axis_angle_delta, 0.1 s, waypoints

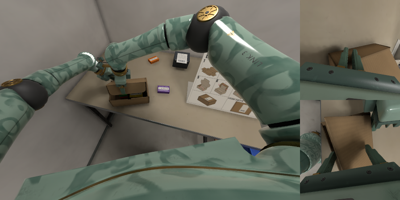R 522 73 915, 17 10 -98, 98 -5 16, 83. L 633 117 842, 8 -54 -84, -27 -82 50, 12. Base. Camera 136 -12 1350, 51 -9 -85, -17 -98 0

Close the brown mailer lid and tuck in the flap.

right position: -0.2 0.1 -0.4; rotation: 0.30 -0.95 -0.03 0.4; gripper: 6.3
left position: 0.0 0.0 0.0
base: 0.0 0.1 0.0
